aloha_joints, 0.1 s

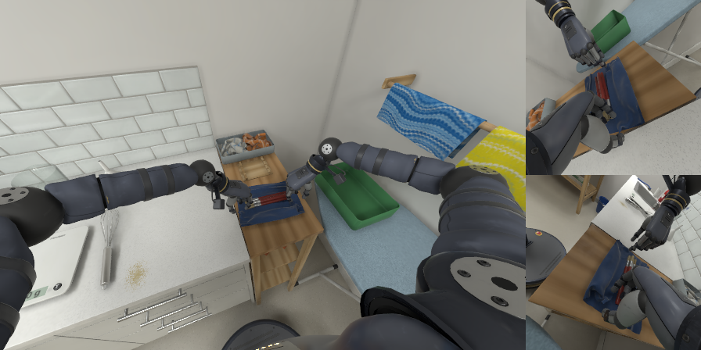R joints 59 65 -73 94 105 -62 -64, 479 -295 954, -1 -8 -100, 12 99 -8, 22, tips 15 21 125, 15 72 125, 7 44 74, -10 40 66, -21 39 59. L joints 85 11 -109 80 102 -40 -25, 507 -81 952, -1 9 -100, -7 99 9, 20, tips 15 -23 125, 15 -71 126, 6 -43 74, -10 -40 66, -22 -39 60. Torso joints 799. Base. Head -20 46. Camera 126 -28 1512, 66 -24 -72, -34 -94 0
[1.484, 0.199, -1.900, 1.390, 1.789, -0.695, -0.430, 0.20, 0.015, -0.023, 0.125, 0.015, -0.071, 0.126, 0.006, -0.043, 0.074, -0.010, -0.040, 0.066, -0.022, -0.039, 0.060, 1.024, 1.127, -1.281, 1.646, 1.835, -1.086, -1.113, 0.23, 0.015, 0.021, 0.125, 0.015, 0.072, 0.125, 0.007, 0.044, 0.074, -0.010, 0.040, 0.066, -0.021, 0.039, 0.059, 0.799, 0.000, 0.000, 0.000, -0.350, 0.797]

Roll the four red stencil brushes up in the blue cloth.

[1.455, 0.186, -1.874, 1.349, 1.819, -0.738, -0.545, 0.20, 0.015, -0.022, 0.124, 0.015, -0.071, 0.126, 0.006, -0.043, 0.075, -0.010, -0.040, 0.066, -0.021, -0.039, 0.060, 1.022, 1.100, -1.282, 1.613, 1.838, -1.128, -1.202, 0.23, 0.015, 0.021, 0.124, 0.015, 0.072, 0.125, 0.007, 0.044, 0.074, -0.010, 0.040, 0.066, -0.021, 0.039, 0.058, 0.799, 0.000, 0.000, 0.000, -0.350, 0.797]
